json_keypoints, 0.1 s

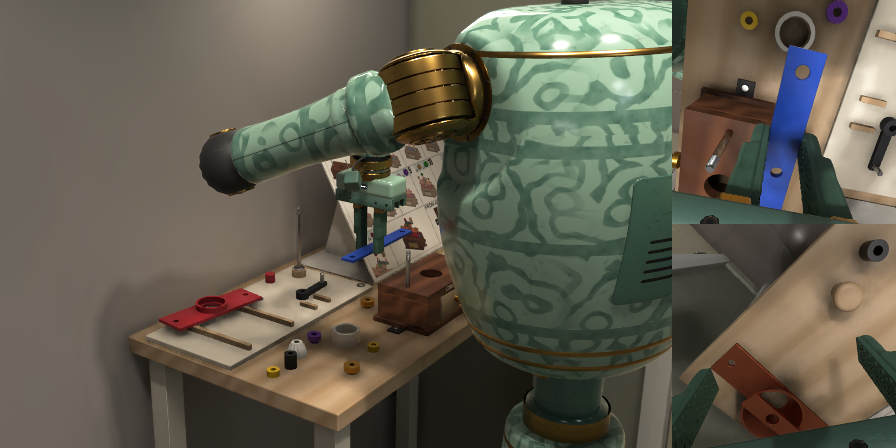R 446 -332 111, 1 -1 -100, 14 99 -1, 106. L 369 107 149, 0 1 -100, 92 39 0, 23. Base. Camera -888 939 697, 81 -49 -32, -52 -85 0
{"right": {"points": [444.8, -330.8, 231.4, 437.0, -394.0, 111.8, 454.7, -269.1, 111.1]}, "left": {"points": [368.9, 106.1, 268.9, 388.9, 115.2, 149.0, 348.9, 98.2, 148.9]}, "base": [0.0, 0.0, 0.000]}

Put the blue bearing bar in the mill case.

{"right": {"points": [444.8, -331.1, 231.3, 437.0, -394.2, 111.6, 454.7, -269.3, 111.1]}, "left": {"points": [362.6, 56.7, 287.5, 371.7, 60.8, 167.5, 353.3, 53.0, 167.5]}}
